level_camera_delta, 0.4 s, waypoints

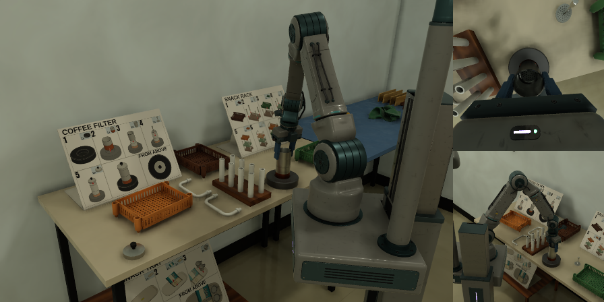R 234 591 1407, -6 99 11, 89 0 46, 57. Base. Camera 1494, 0 38 92, 100 -1 0

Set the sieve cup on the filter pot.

R500501500500500500519 B500500500
